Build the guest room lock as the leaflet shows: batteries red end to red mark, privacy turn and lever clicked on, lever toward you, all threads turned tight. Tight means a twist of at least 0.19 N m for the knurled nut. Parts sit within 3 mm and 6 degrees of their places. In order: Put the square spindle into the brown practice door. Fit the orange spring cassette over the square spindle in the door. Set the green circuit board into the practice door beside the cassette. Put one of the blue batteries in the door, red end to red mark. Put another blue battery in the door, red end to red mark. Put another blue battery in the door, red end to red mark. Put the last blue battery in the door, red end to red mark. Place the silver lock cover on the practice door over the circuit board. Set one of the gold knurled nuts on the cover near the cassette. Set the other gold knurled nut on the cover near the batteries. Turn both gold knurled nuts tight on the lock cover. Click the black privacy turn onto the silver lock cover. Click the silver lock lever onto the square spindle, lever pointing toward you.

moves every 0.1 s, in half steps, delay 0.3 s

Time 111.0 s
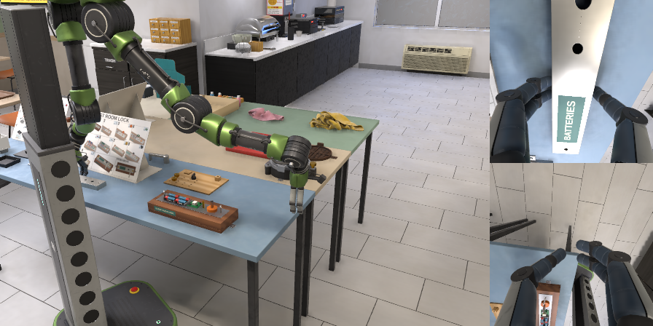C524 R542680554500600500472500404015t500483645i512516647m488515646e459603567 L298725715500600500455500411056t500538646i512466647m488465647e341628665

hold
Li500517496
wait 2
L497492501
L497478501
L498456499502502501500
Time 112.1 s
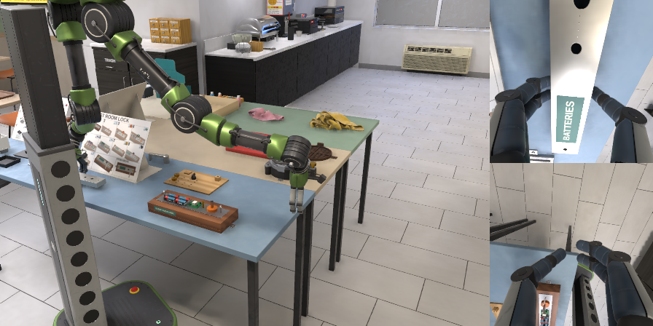C524 R542680554500600500472500404015t500483645i512516647m488515646e459603567 L298721715500600500455500411052t500535645i512466647m488466646e342628663

L498366499509506505500
L498380499507506504500
L498400499
L498430499502504501500
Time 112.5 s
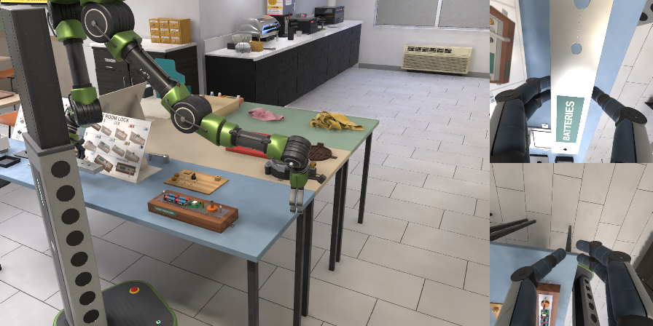C524 R542680554500600500472500404015t500483645i512516647m488515646e459603567 L298701715498600504452503412052t500535645i512466647m488466646e346625655

L497454501502502501500
L497476501
hold
hold
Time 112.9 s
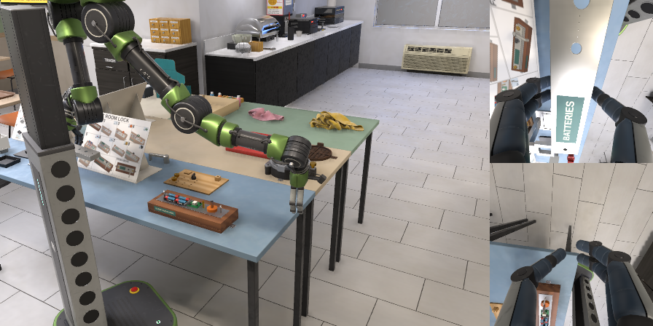C524 R542680554500600500472500404015t500483645i512516647m488515646e459603568 L298684715496600507449504414052t500535645i512466647m488466646e349623650

hold
B500500501
B501496507
B501489518
B503482531
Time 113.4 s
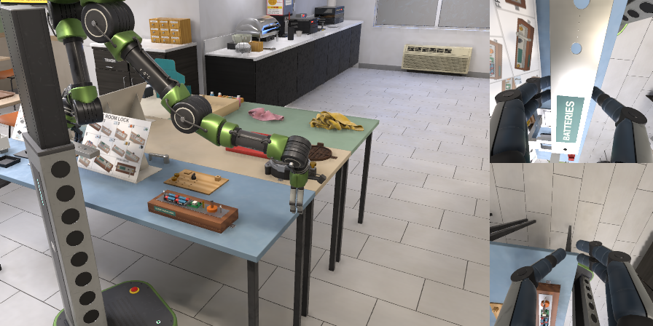C524 R542680554500600500472500404015t500483645i512516647m488515646e459603568 L298682715496600508449505414052t500535645i512466647m488466646e349623650

B504475544
B505469554
B506464563
B508461569
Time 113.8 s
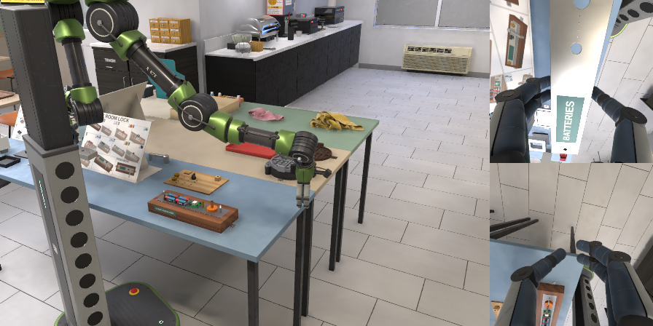C524 R548679562500600500477500403015t500483645i512516647m488515646e465603570 L296683709496600507454505411052t500535645i512466647m488466646e350623647

B509458574
B509458576
B508458575
B508460572
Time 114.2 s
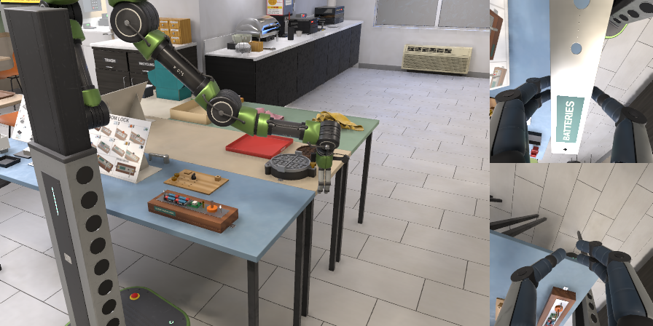C524 R571680593500600500498500400015t500483645i512516647m488515646e484603582 L293682684494600507473505404052t500535645i512466647m488466646e358623636

B507463567
B506467559
B504472548
B503479537
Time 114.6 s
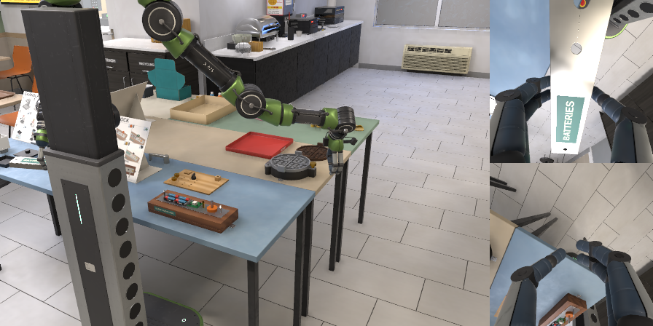C524 R585680627500600500518500402015t500483645i512516647m488515646e504603602 L295682662493600505493505400052t500535645i512466647m488466646e369623626

B502487525
B501494512
hold
hold
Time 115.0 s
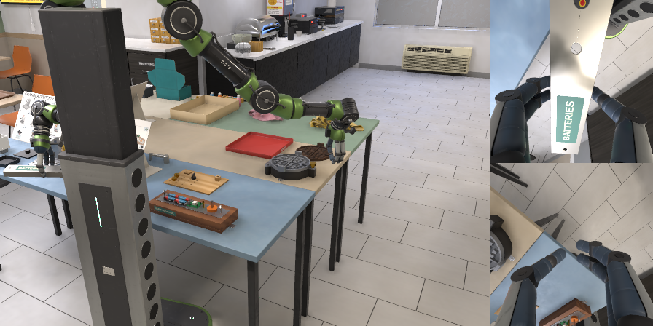C524 R591680655500600500533500406015t500483645i512516647m488515646e515603617 L299682644492600504509505400052t500535645i512466647m488466646e377623621

hold
hold
hold
hold
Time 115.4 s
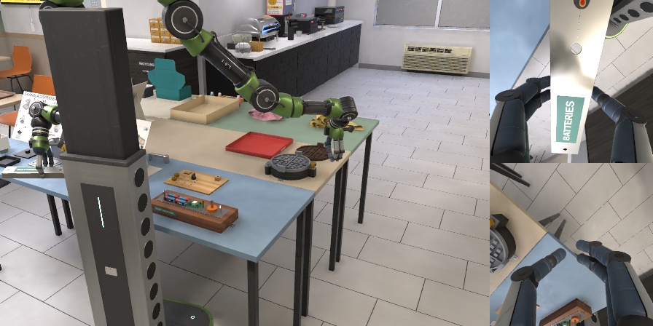C524 R591680658500600500535500406015t500483645i512516647m488515646e516603619 L299682643492600504510505401052t500535645i512466647m488466646e378623621

hold
hold
hold
hold
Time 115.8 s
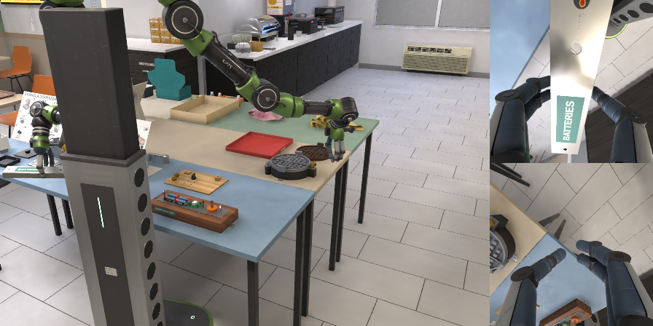C524 R591680657500600500535500406015t500483645i512516647m488515646e516603619 L299682643492600504510505401052t500535645i512466647m488466646e379623620

R498498499
hold
R498498499 B500498497
B502489488
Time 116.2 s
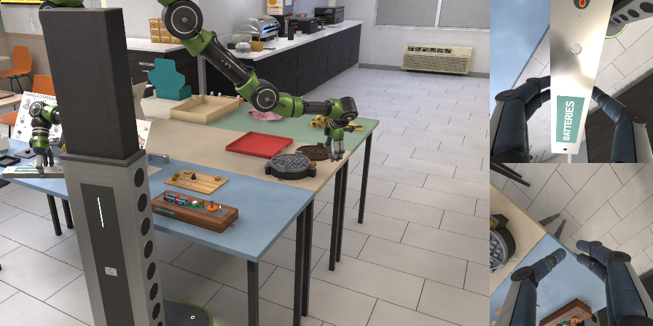C524 R591680658500600500535500406015t500483645i512516647m488515646e516603619 L299682643492600504510505401052t500535645i512466647m488466646e378623620

B504480478
B504476474
B503483481
hold
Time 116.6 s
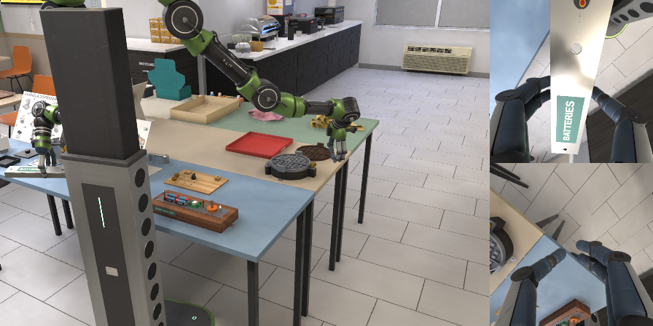C524 R594679653501600500532500405015t500483645i512516647m488515646e518603617 L302683645493600504507505400052t500535645i512466647m488466646e381623620

hold
B500500499
B500498497
B500497496
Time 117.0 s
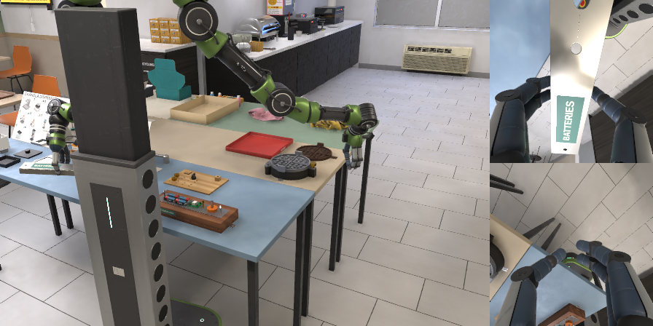C524 R606682642499600501528501404015t500483645i512516647m488515646e526603609 L313681647492600505503505400052t500535645i512466647m488466646e389623620

B501495495
B502494494
B502493493
B501493492
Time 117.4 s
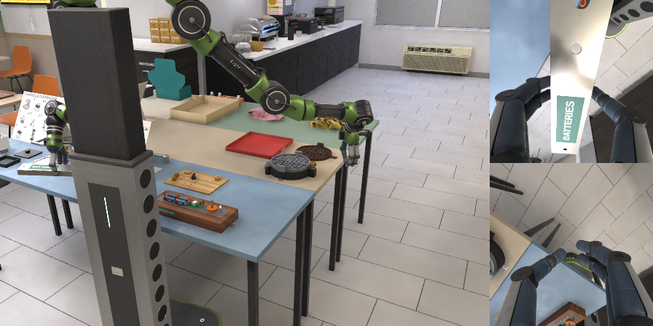C524 R603679641500600500527500404015t500483645i512516647m488515646e526603608 L311683649493600504502504400052t500535645i512466647m488466646e389623620

B501492492
B501492491
B502492490
B502491489
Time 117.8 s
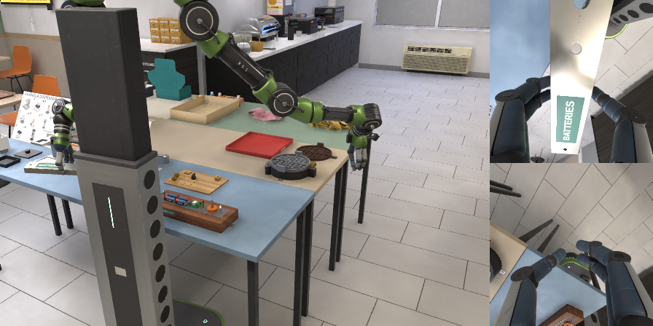C524 R609680636500600500525500403015t500483645i512516647m488515646e530603605 L317682650493600505500505400052t500535645i512466647m488466646e393623620

R501500498 B502490489
B502490489
B502490489
B502489488
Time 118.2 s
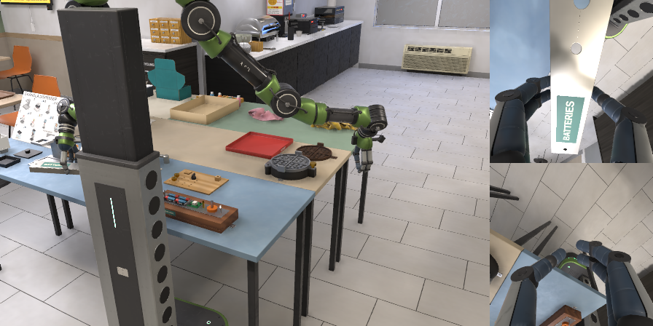C524 R612680630500600500523500403015t500483645i512516647m488515646e533603601 L321682651493600505497505400052t500535645i512466647m488466646e397623619

B502489488
B502489488
B502490488
B502490488
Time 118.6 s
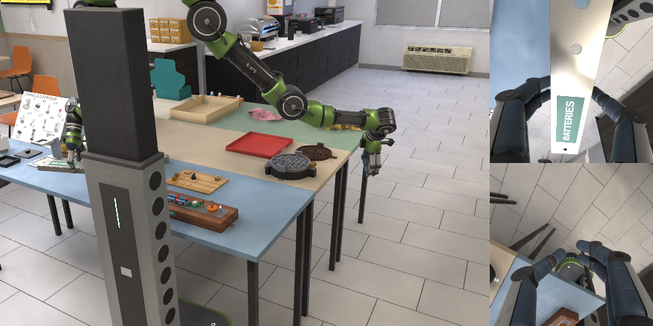C524 R619680620500600500519500402015t500483645i512516647m488515646e538603595 L328682654493600505493505400052t500535645i512466647m488466646e402623618

B502490489
B501490489
B501490489
B502490489
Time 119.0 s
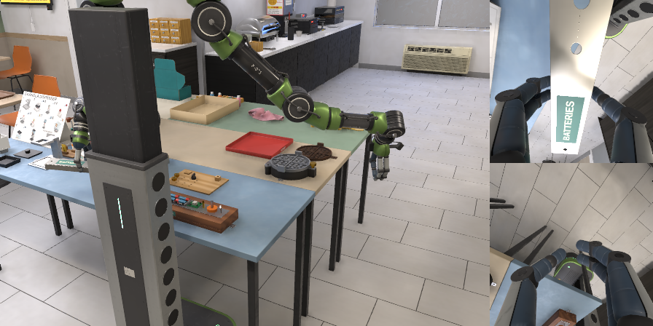C524 R624680612500600500515500401015t500483645i512516647m488515646e542603590 L335682655493600505490505401052t500535645i512466647m488466646e408623618

B502491490
B502492491
B501493492
B501494493
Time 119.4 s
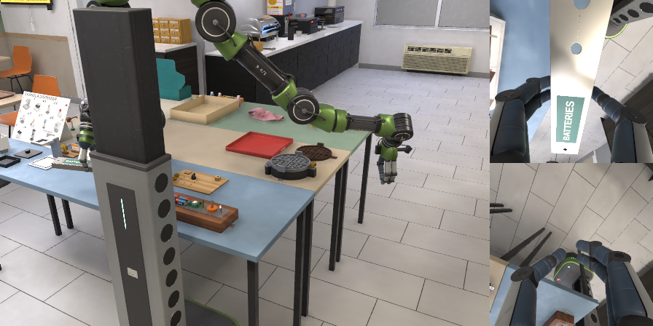C524 R628680604500600500512500401015t500483645i512516647m488515646e546603584 L340682656494600506487505401052t500535645i512466647m488466646e412623616

B501494493
B501495494
B501496495
B501496496
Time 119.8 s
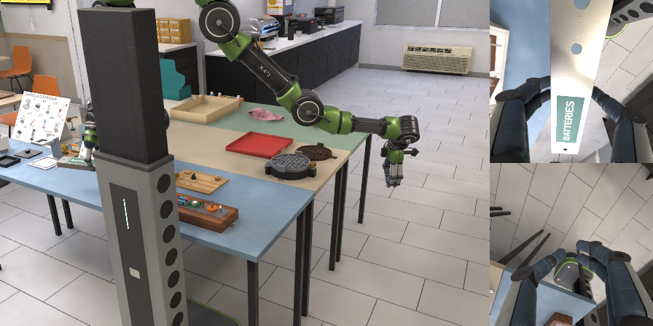C524 R631680598500600500510500400015t500483645i512516647m488515646e549603580 L345682657494600506485505401052t500535645i512466647m488466646e416623616

hold
B500498499
hold
hold
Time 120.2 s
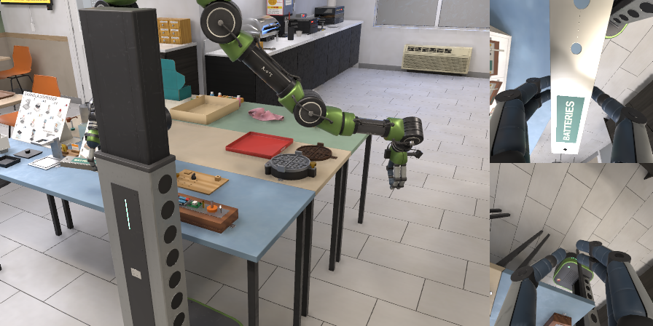C524 R633680594500600500508500400015t500483645i512516647m488515646e550603577 L348682658494600506483505402052t500535645i512466647m488466646e418623615

hold
hold
hold
hold
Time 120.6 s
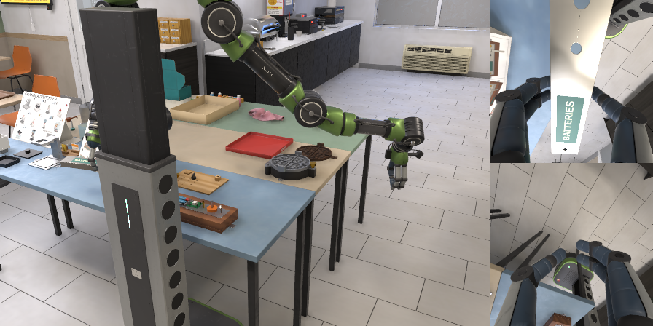C524 R633680594500600500508500400015t500483645i512516647m488515646e551603577 L348682658494600506483505402052t500535645i512466647m488466646e419623615

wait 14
L491494504
L484490514502502501500
L469490534503504504500
L456494554505506507500
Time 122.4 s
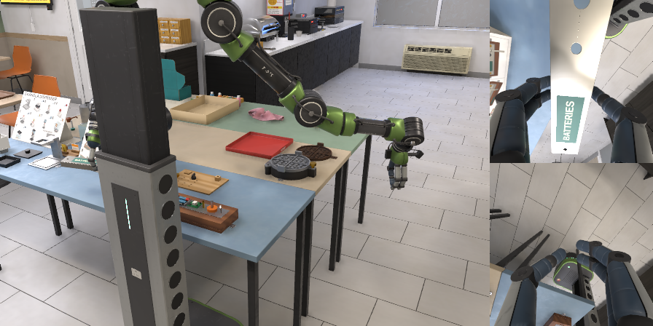C524 R633680594500600500508500400015t500483645i512516647m488515646e551603577 L348682658494600506483505402052t500535645i512466647m488466646e419623615

L450502584507508508500
L454510611511508510500
L482522630513510509500
L516530634515508506500
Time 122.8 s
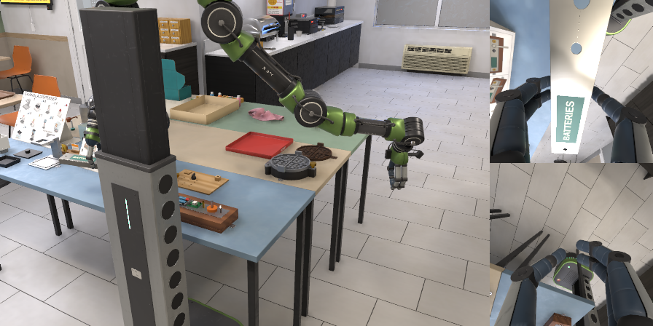C524 R634680593500600500508500400015t500483645i512516647m488515646e551603577 L344681662492599507481506402052t500535645i512466647m488466646e415625617

L561534622519508503500
L595534603520506501500
L622532577520504497500
L639530554519502494500
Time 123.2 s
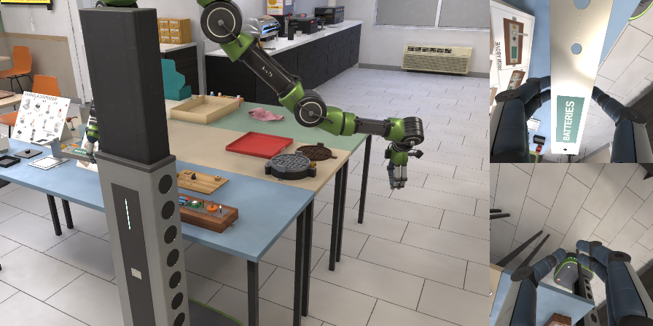C524 R633680594500600500508500400015t500483645i512516647m488515646e551603577 L340684683487598514475511404052t500535645i512466647m488466646e403628624

L647526533519500490500
L651524517516498486500
L652520502514494482500
L652518489510492480500
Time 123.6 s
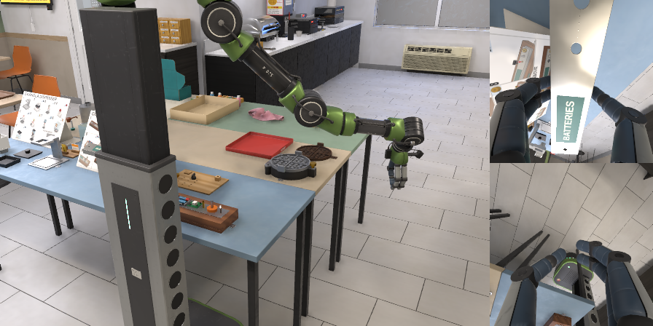C524 R634680594500600500508500400015t500483645i512516647m488515646e551603577 L359690699487596525473520406052t500535645i512466647m488466646e399628621

L652514475504492479500
L651512465499492479500
L648510453497498480500
L645508442494508481500
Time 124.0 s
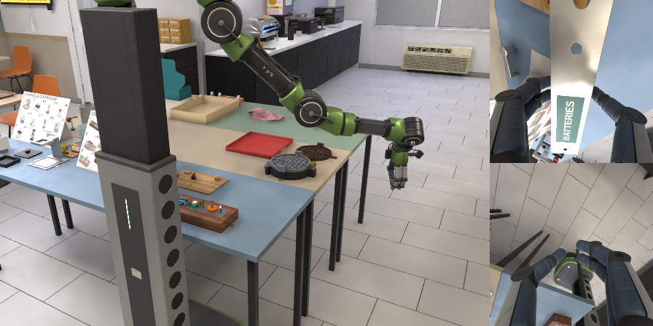C524 R634680593500600500508500400015t500483645i512516647m488515646e551603577 L382693702492594532476529407052t500535645i512466647m488466646e393627614

L640506430491522482500
L633502420489534483500
L624500409488540485500
L616498398484540487500
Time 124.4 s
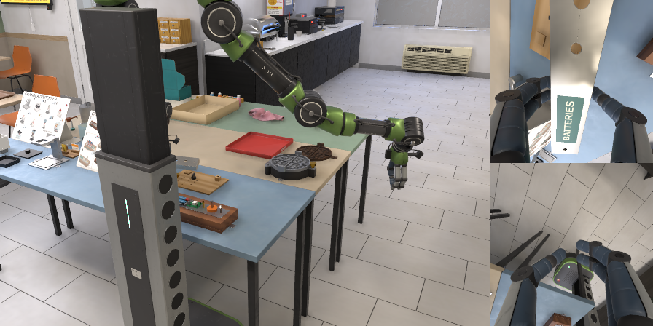C524 R633680594500600500508500400015t500483645i512516647m488515646e551603577 L411696695502595532482532407052t500535645i512466647m488466646e384626614

L603496384482528491500
L588494372479516496500
L567494361477508501500
L547494353477504506500
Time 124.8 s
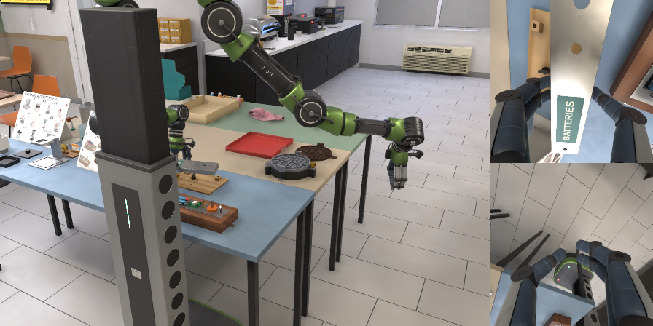C524 R633680594500600500508500400015t500483645i512516647m488515646e551603577 L434696681515596524465528410052t500535645i512466647m488466646e376626618

L522494349477506513500
L499498353479508519500
L482504374483510520500
L474510399487512520500
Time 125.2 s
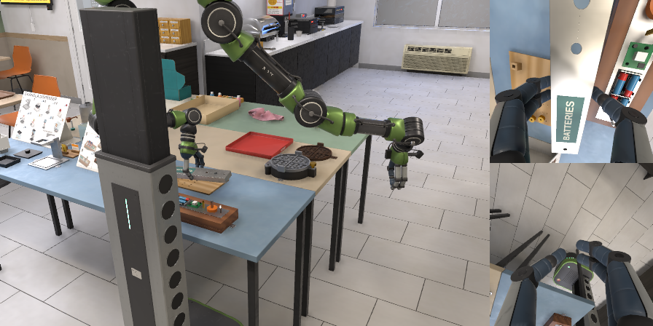C524 R634680594500600500508500400015t500483645i512516647m488515646e551603577 L447696662516598514459519411052t500535645i512466647m488466646e371627626

L474514433491510513500
L482514461494506508500
L487512482m500517496
hold
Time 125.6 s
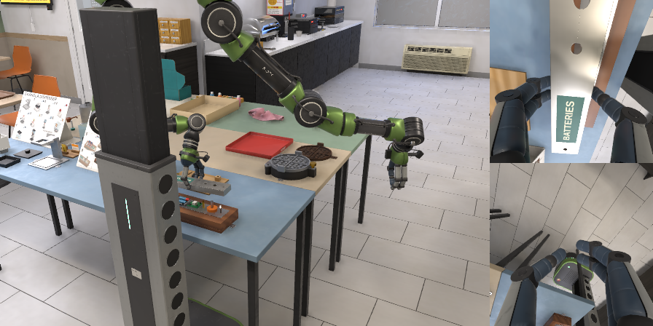C524 R633680594500600500508500400015t500483645i512516647m488515646e551603577 L447697636504600503453504412052t500535645i512466647m488466646e369627633

hold
L496500498499500502500
L496500498
hold
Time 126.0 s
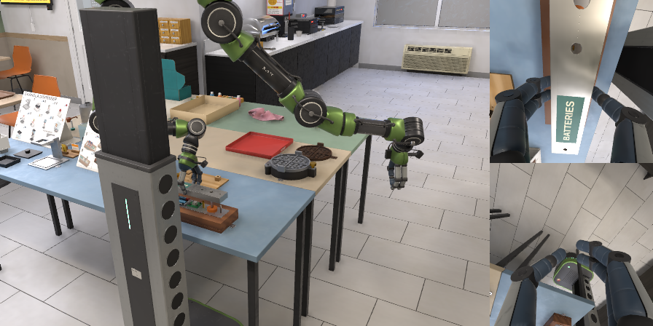C524 R633680594500600500508500400015t500483645i512516647m488515646e551603577 L445699631501600500451501413052t500535645i512466647m488466646e369627634

hold
hold
hold
L497500501501502498500
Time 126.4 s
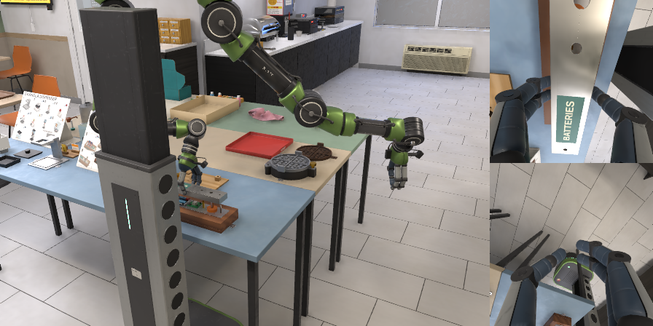C524 R634680594500600500508500400015t500483645i512516647m488515646e551603577 L444699631500600500451500413052t500535645i512466647m488466646e369627635

L497504505502502496500
L497506505502502496500
L498510504
L499510502501502498500
L499510502
L497508501
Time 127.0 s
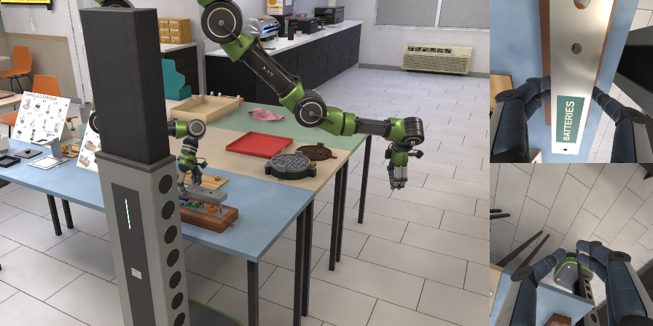C524 R633680594500600500508500400015t500483645i512516647m488515646e551603577 L444700632501600500450501413052t500535645i512466647m488466646e369627634

L498508499
L496506498
L498506499
L497506501
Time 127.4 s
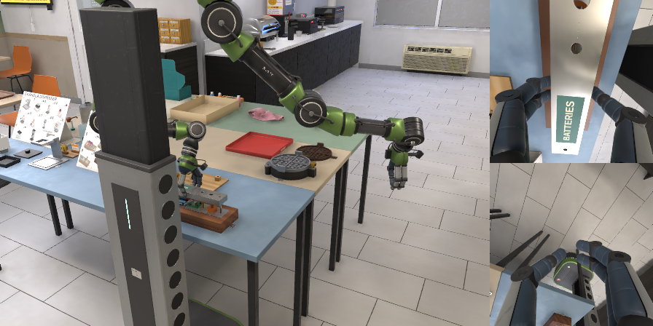C524 R634680594500600500508500400015t500483645i512516647m488515646e551603577 L445702632502600501449501414052t500535645i512466647m488466646e369627634

L497508501
L498508499
L496510498
L496510498
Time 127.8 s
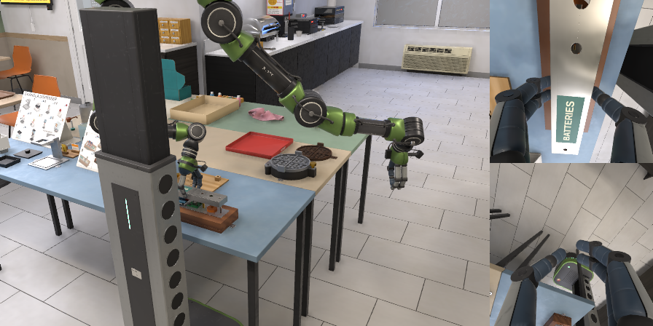C524 R633680594500600500508500400015t500483645i512516647m488515646e551603577 L445703632502600501449501414052t500535645i512466647m488466646e369627634

L496512498
L498512499
L498512499
L497512501
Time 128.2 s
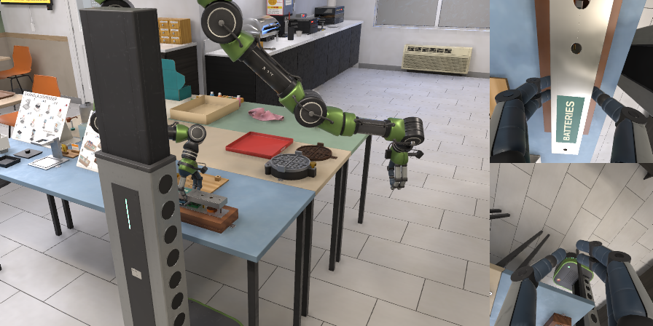C524 R634680594500600500508500400015t500483645i512516647m488515646e551603577 L444705632502600501449501414052t500535645i512466647m488466646e370627634

L497512501
L497512501
L498512499
L496512498
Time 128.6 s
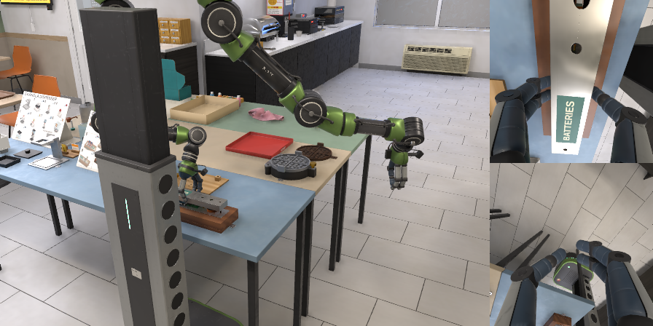C524 R634680594500600500508500400015t500483645i512516647m488515646e551603577 L445708632502600501449501414052t500535645i512466647m488466646e370627635

L496512498
L498512499
L498512499
L498512499
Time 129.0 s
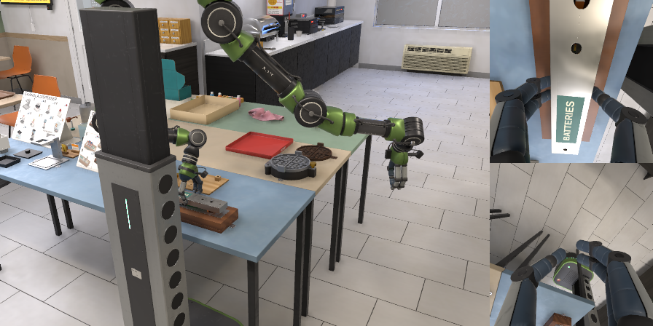C524 R634680594500600500508500400015t500483645i512516647m488515646e551603577 L445710632502600501449501414052t500535645i512466647m488466646e371627635

L498512499
L497512501
L498498499
hold
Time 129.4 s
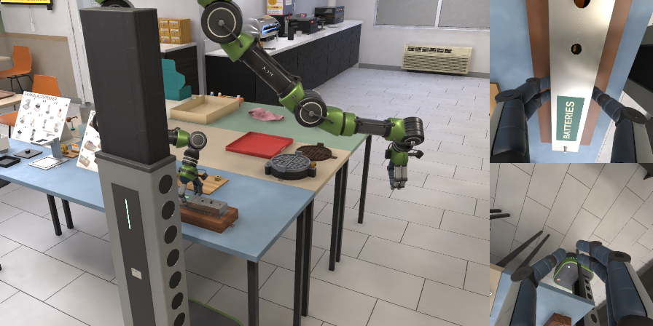C524 R633680594500600500508500400015t500483645i512516647m488515646e551603577 L445712632502600501449501414052t500535645i512466646m488466646e372627635

hold
hold
hold
hold
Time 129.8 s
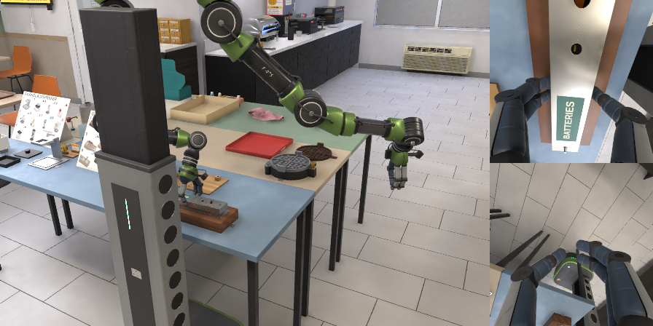C524 R633680594500600500508500400015t500483645i512516647m488515646e551603577 L445712632502600501449501414052t500535645i512466646m488466646e372628635

hold
L497496501
L497490501
L497490501503498504500
L500492500505498507500
L501500498505498507500
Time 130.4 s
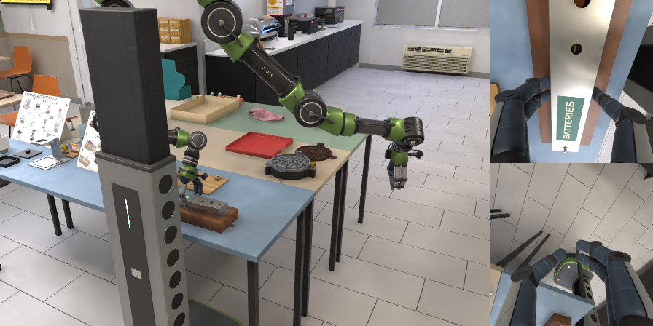C524 R633680594500600500508500400015t500483645i512516647m488515646e551603577 L445712632502600501449501414052t500535645i512466646m488466646e372628635

L500506500
L498510499
L497512501
L498512499
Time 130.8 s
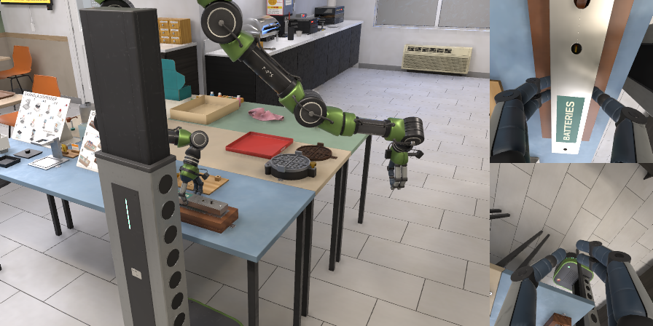C524 R633680594500600500508500400015t500483645i512516647m488515646e551603577 L445711632499600503450502413052t500535645i512466646m488466646e373628635

L498510499
L498506499
L498504499
hold
